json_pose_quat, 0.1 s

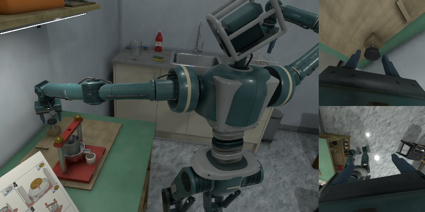R 292 -297 1291, 0 0 -100, 0 -100 0, 110. L 366 759 902, 29 5 -96, -17 99 0, 62. Base. Camera -639 503 1533, 84 -26 -49, -25 -97 8
{"right": {"position": [0.292, -0.297, 1.291], "rotation": [0.000, -1.000, 0.001, 0.000], "gripper": 0.110}, "left": {"position": [0.366, 0.759, 0.902], "rotation": [0.147, -0.082, 0.986, 0.011], "gripper": 0.062}, "base": [0.000, 0.000, 0.000]}

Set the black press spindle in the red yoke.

{"left": {"position": [0.366, 0.759, 0.894]}}
